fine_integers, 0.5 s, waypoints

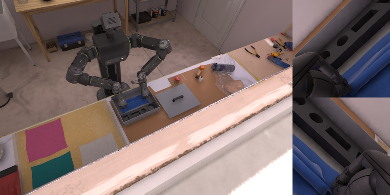R 524 -93 30, 0 4 -100, 100 6 0, 0, tips 11 36 103, 18 41 105, 2 43 106, -11 38 102, -23 40 91. L 513 84 31, 0 -4 -100, -100 4 0, 0, tips 13 -42 103, 18 -40 105, 3 -40 104, -11 -38 102, -24 -40 92. Base. Camera 1217 -342 1248, -47 31 -83, 45 89 7
52379,-9345,2960,-21309,-22660,-417,0,1074,3634,10306,1834,4131,10526,206,4263,10586,-1095,3791,10237,-2274,3987,9129,51333,8393,3107,21583,-22479,383,0,1289,-4163,10254,1840,-3964,10469,309,-3991,10418,-1064,-3846,10244,-2356,-3969,9175,0,0,0

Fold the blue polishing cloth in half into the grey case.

52286,-9457,2933,-21302,-22668,-401,0,1875,7164,7835,1499,1918,9215,412,2958,9772,-1094,3783,10234,-2265,3984,9129,51231,8455,3080,21591,-22479,353,0,1889,-7439,7830,1473,-1811,9250,449,-2926,9844,-1064,-3840,10244,-2347,-3966,9175,-2,19,0
